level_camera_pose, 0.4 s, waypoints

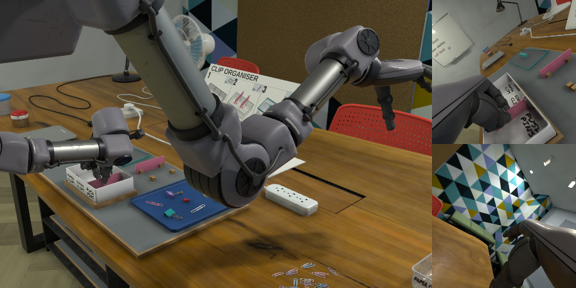R 388 253 851, 56 82 7, 77 -55 32, 96, tips 15 -12 123, 26 105 124, 5 106 125, -16 106 122, -40 102 103. L -302 528 1092, -2 100 8, 62 8 -78, 0, tips 15 -40 124, 21 -52 124, 5 -52 124, -12 -43 56, -28 -40 50. Base. Camera 589, 0 37 93, 100 0 0
R597563463556582507577445532096t500500500i500500500m500500500r500500500l500500500 L425632523498600508562508422000t500500500i500500500m500500500r500500500l500500500 B500500500

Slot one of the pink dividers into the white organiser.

Lt500501500i500499500m500499500
